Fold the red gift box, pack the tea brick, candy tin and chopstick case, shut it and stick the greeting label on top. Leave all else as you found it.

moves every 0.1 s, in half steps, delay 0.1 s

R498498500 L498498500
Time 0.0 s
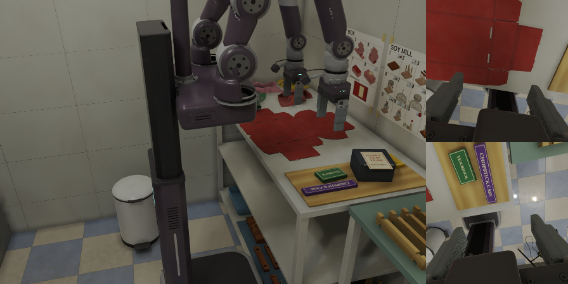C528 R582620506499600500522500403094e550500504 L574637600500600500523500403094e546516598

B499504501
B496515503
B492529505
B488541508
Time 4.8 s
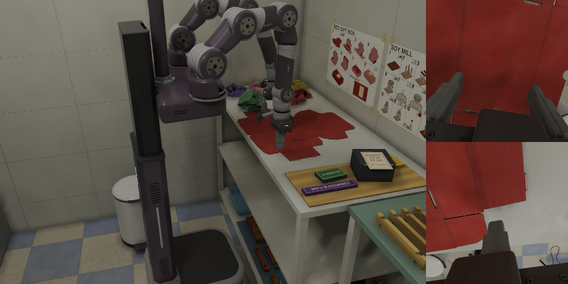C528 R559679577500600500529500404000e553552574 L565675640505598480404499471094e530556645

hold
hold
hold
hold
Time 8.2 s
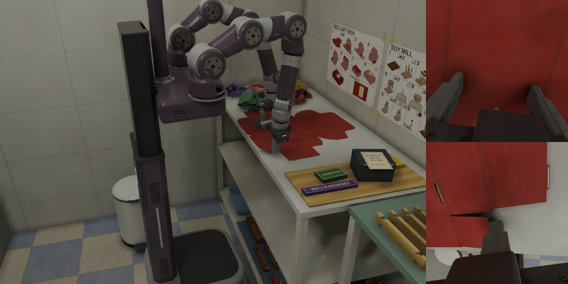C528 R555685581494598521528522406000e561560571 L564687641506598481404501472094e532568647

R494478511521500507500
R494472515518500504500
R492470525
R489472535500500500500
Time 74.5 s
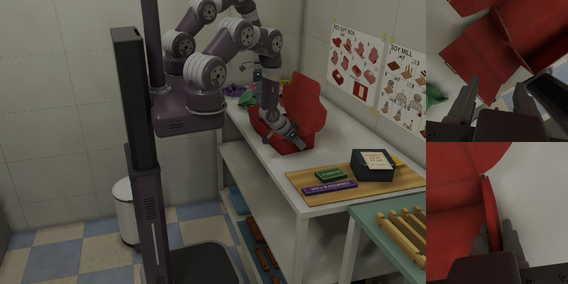C528 R583683586562575521532500405018e541571568 L550657656503597478467480408044e518541646

L485512581488414514493
L486530569486430510500
L489552549487450506493
L495574520488474502500
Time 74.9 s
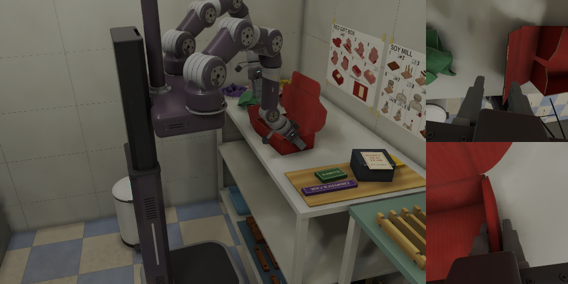C528 R583683586563575521532500405018e541571568 L547662673509595470524469408030e513549660

L501584496488492498493
L501558490
L501520494501500496497
hold
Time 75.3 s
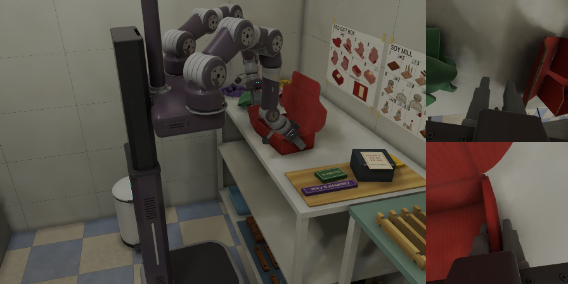C528 R583683586562575521532500405018e541571568 L547675674512593464531463413020e514564666

hold
L501500496500502500500
hold
L504496482498500500516
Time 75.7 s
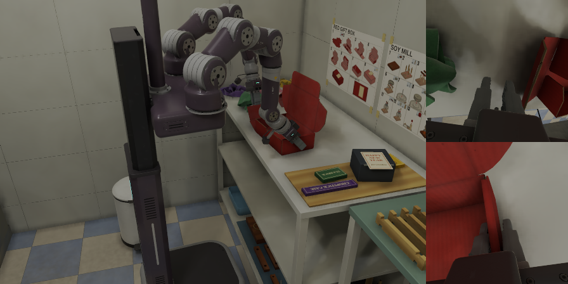C528 R583683586563575521532500405018e541571568 L547676674512593465531463412020e514564666

L510492455498498500500
L517490438494498499514
L519490436490498497500
L521490436488500496500
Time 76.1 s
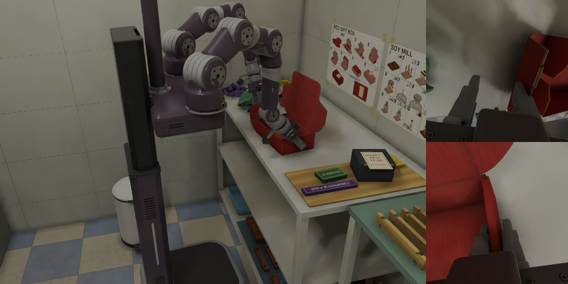C528 R583683586562575521532500405018e541571568 L550674665514592462531460414049e516562663

L522494430488500496500
L524492431492500497500
L524498427
L522500430504500503500
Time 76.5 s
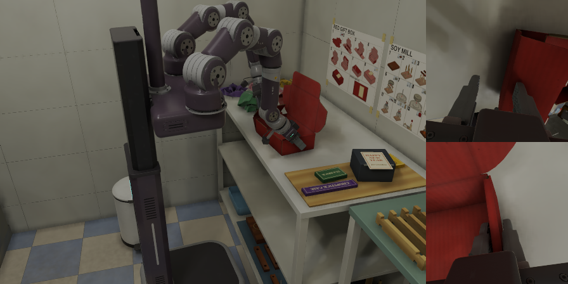C528 R583683586562575521532500405019e541571568 L555672651516588456530453417050e520560657

L519498438515500506500
L518500444527502510503
L515502450533502513500
L514506460539500510506
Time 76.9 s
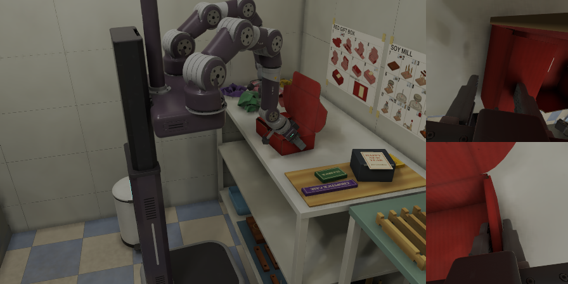C528 R583683586562575521532500405019e541571568 L560671638512594468532466412053e526555645

L512510475550498501500
L512516490550496491495
L512524500539498479500
L509530509528500474493
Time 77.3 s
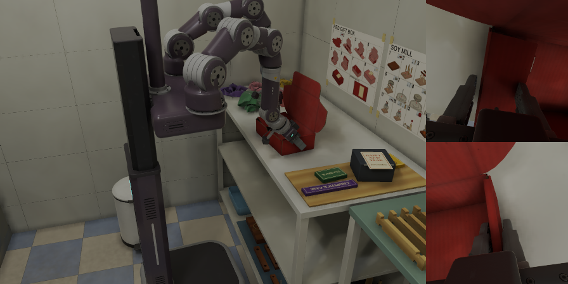C528 R583683585563575521532500405019e541571568 L562674634514599501535496406054e532551629

L504532517520500473493
L504528517512500469493
L503522519509500467493
L505508519509500465493
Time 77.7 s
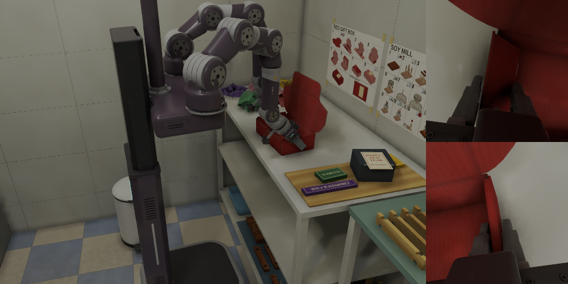C528 R583683586563575521532500405019e541571568 L564680637534593514534501406040e533558626

L505500519511500465493
L506496515513500467493
L507496511513500467500
R498504498 L505500507510500475493
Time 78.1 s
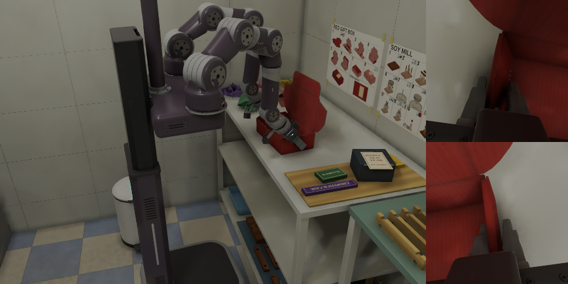C528 R583683586563575521532500405019e541571568 L565680640556580520534499406031e532564628

L501508506506500487500
L501514504505498497493
L502516502
L502514500502498500493
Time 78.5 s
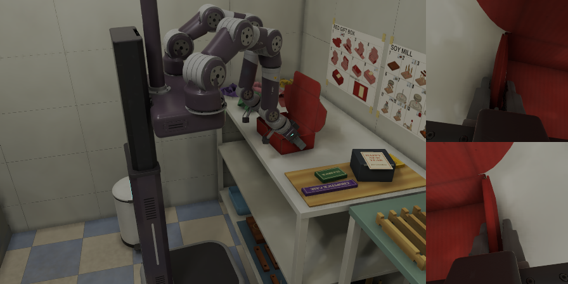C528 R583683586563575521532500405018e541571568 L566681641563574522534499406022e532569629

hold
hold
L500510498502498500493
hold
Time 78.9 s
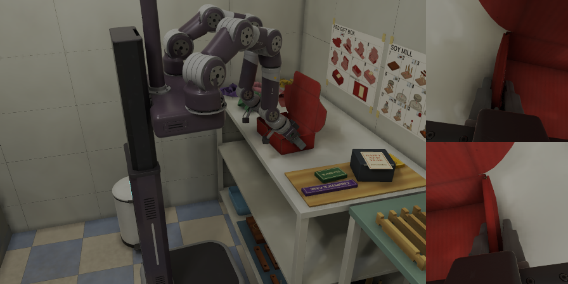C528 R583683586563575521532500405018e541571568 L566681641563575522534499406017e532570629

hold
hold
L500510498502500500494
Le474510486
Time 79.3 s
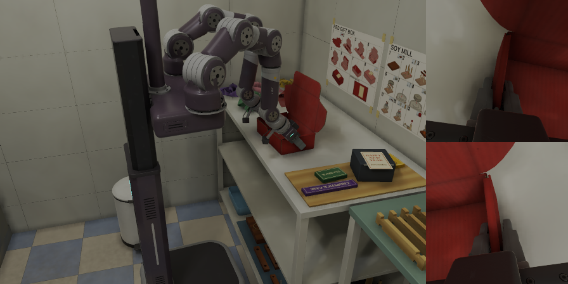C528 R583683586563575521532500405018e541571568 L566682641563575522534499406015e532570629

Le474510484
L501508496502498500504
hold
hold
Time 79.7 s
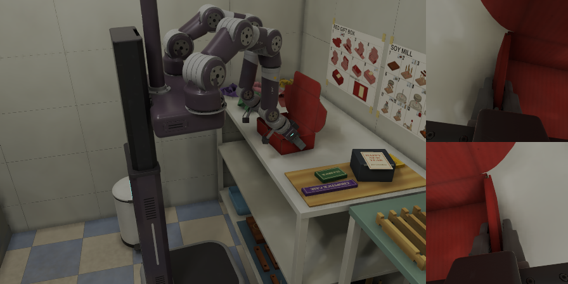C528 R583683586563575521532500405018e541571568 L566682641563575522534499406015e532570629

hold
hold
L503504496502498498510
L503500496502498498505
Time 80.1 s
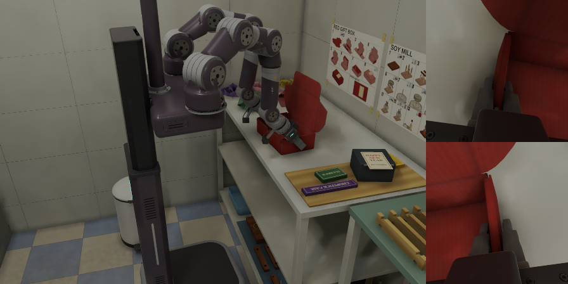C528 R583683586563575521532500405018e541571568 L566682641562575522534499406017e532570629

hold
L500504500
L500504500502500498497
L500504500502500500493
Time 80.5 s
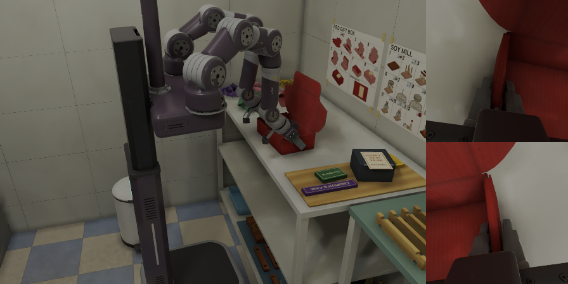C528 R583683586563575521532500405018e541571568 L566682641563575522534499406019e532570628

hold
L500504498502498498494
hold
L500504498502498500494
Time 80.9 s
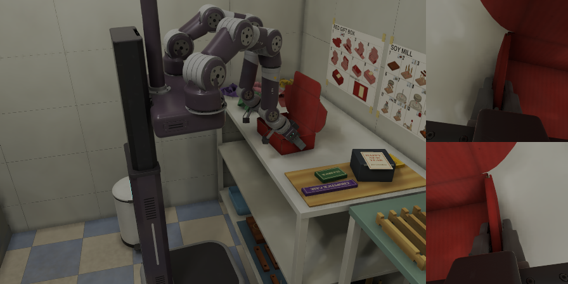C528 R583683586563575521532500405018e541571568 L566682641563575522534499406015e532570629

L500504498502500500504
hold
hold
hold
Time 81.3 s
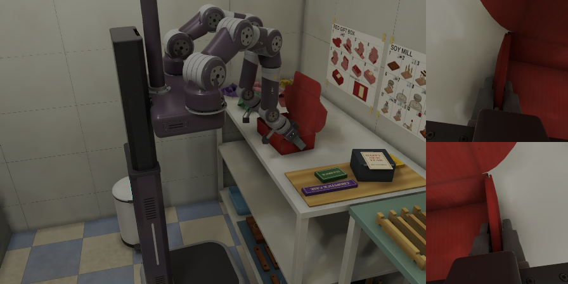C528 R583683586563575521532500405018e541571568 L566682641563575522533499406014e532570629

hold
L500504498502498498500
hold
L500508498502498498504
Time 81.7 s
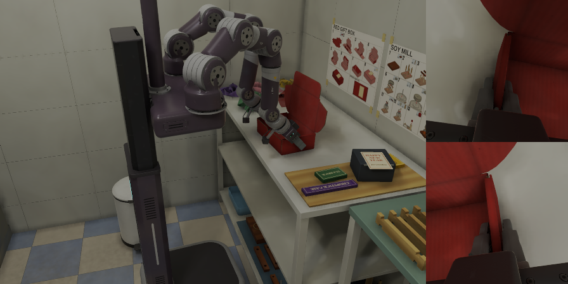C528 R583683586563575521532500405018e541571568 L566682641563575522533499406014e532570629

L500514498
L500520498
L500526498
L500530498
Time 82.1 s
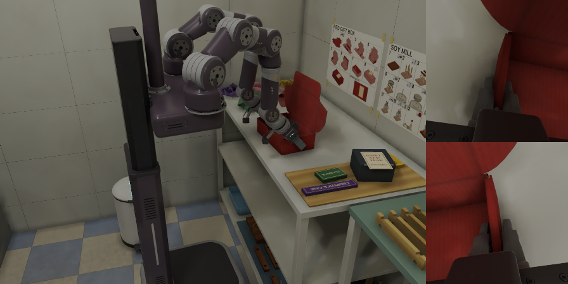C528 R583683586563575521532500405018e541571568 L566682641563575522534499406014e532570629

L501532496
L501532496
hold
R502500500500500500500 L502498500500500500500
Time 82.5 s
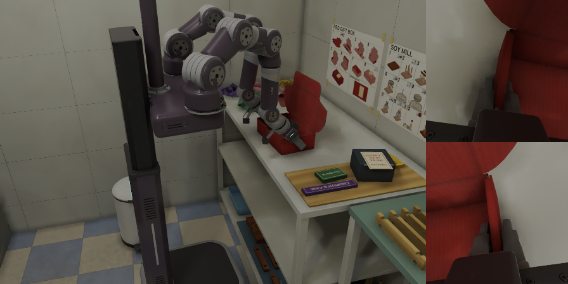C528 R583683586563575521532500405018e541572568 L566683641561576522534500406014e533571629

L504496501
hold
hold
hold
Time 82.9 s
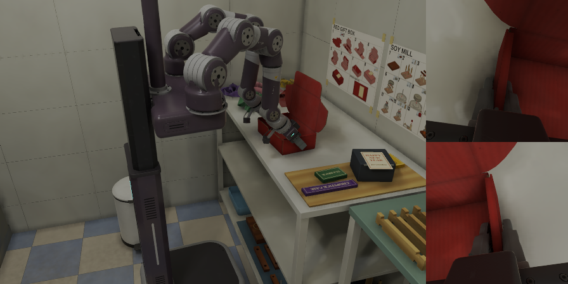C528 R584683586562575521532500405019e541571568 L566683641561577521533500406014e532570629

R498502498 L498504500500498498510
L498510500500498500506
hold
hold
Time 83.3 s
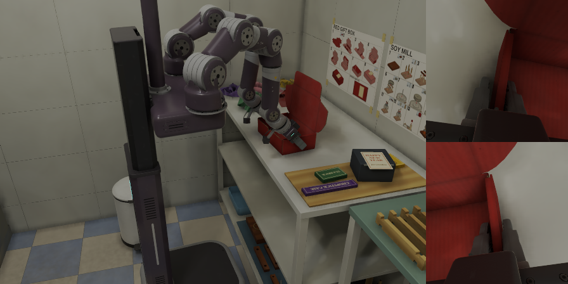C528 R584683586563575521532500405019e541571568 L566683641561576521533499406019e532570629

L498504500
L498500500
L498500500503500496500
hold
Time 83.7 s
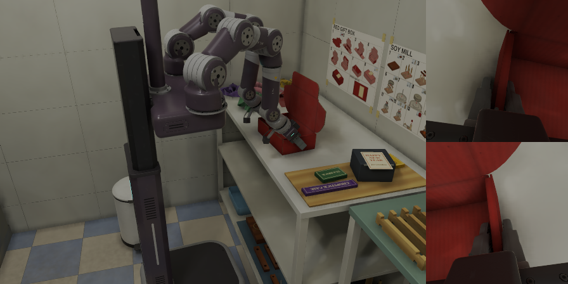C528 R584683586562575521532500405019e541571568 L566683641561577521534499406019e532570629

hold
R505494497501500496513 L508490501503502494513
R508484497500502498500 L514476502
R503466496496502512500 L504460499499502508500
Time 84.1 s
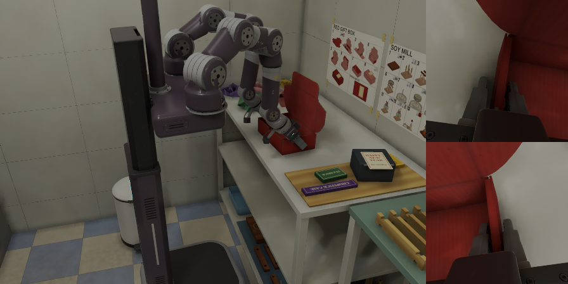C528 R584682586563575521532500405031e541571568 L567681641563575522533500406033e532570629

R487450492492500527500 L489448494492502525500
R479440491491500535500 L479442491489500533500
R479442489493500537500 L477442493487500535500
R481448491494498542500 L479450493487500537500
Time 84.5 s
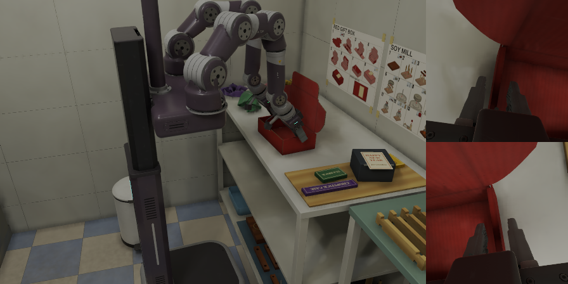C528 R582672585547587516531501405032e542557565 L565671640549586517532500405032e530555628

R483458490496498544500 L480458495487500537500
R485468492500498544500 L482466497487500537500
R485476492498496544500e518484486 L484474498487500537500e503472506
R485478490489496537500 L484478498487500537500
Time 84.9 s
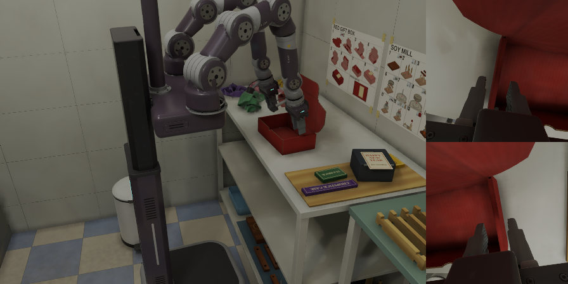C528 R578664584518597516531510405032e545544559 L562662640525597508532499405032e525542628

R491480479480498527510 L483478506489500535500
R501486448482500516500 L481476532493500521500
R516492417489502505510 L481474560
R522496404 L482474572500500500500
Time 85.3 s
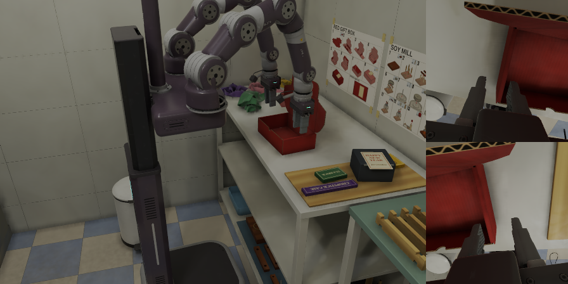C528 R578661576501600505531504405050e548543556 L558658644506600501532499405032e525539631

R520498402498500500509 L481474574502500498500
R522498402496500499500 L483474574
R522498402496500501509 L485474575502500498500
R522498402496502501500 L483476576
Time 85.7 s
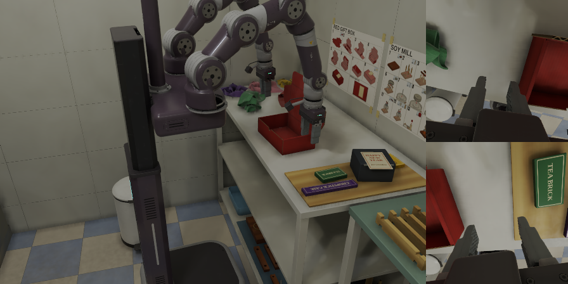C528 R583660555501600504531503405068e552541544 L555653661507600501532499405032e520536641

R522498402496502499509 L484478570502500498500
R522496402494500499500 L488486543
R521496408
R512498441
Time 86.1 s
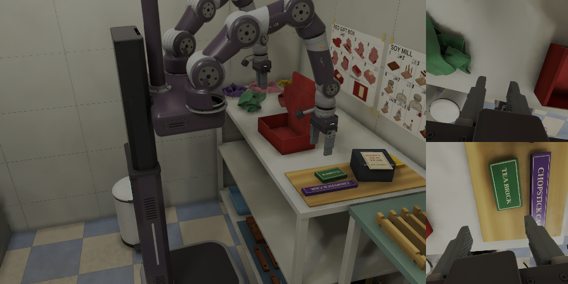C528 R588660535500600501530501405077e556540531 L552649673508600502532499405032e515535647

L500498498
hold
R498498500
hold
